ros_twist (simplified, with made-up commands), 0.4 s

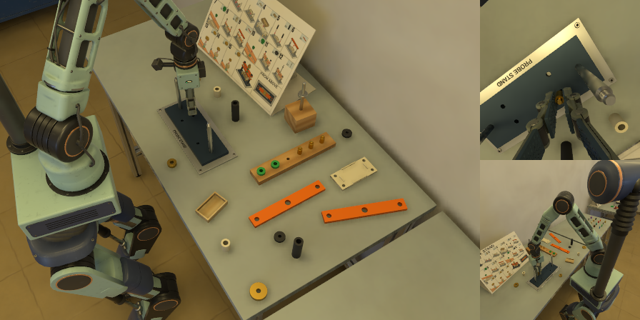R 369 230 62, -1 0 -100, 16 99 0, 13. Base. Camera 181 -766 1168, 19 55 -81, 94 -34 -1

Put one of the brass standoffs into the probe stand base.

twist: {linear: {x: 0.006, y: 0.004, z: -0.025}, angular: {x: 0.00, y: 0.00, z: 0.00}}
gripper: {position: 0.007}
cmd_vel: {linear: {x: 0.000, y: 0.000}, angular: {z: 0.000}}
